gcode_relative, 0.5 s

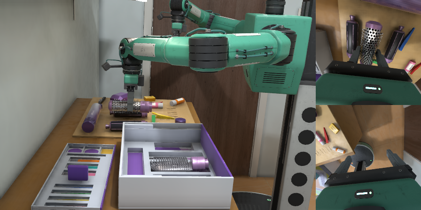R 458 -253 242, 0 0 -100, 0 -100 0, 110. L 574 301 86, 1 0 -100, 16 -99 0, 48. Base. Camera 338 1508 448, 11 -95 -28, -99 -12 5

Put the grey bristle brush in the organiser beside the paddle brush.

T1 G91 G1 X-0.2 Y0.5 Z0.2
T2 G91 G1 X-74.7 Y102.8 Z32.7 A0.3 B0.2 C0.7 S40.2
